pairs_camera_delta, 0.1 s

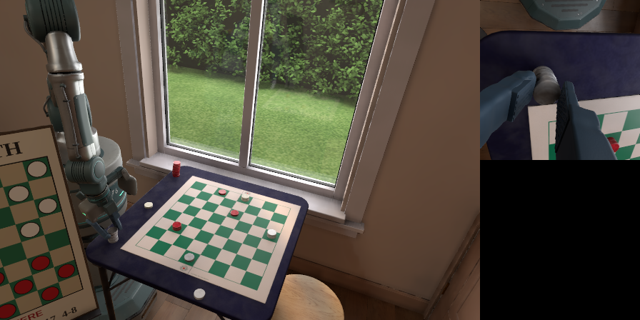R -395 212 1032, 7 75 66, 59 -56 57, 29. Base. Camera 1484, 7 -86 -50

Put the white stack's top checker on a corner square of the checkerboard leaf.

position x=+2 y=-16 z=-9 grip=-9
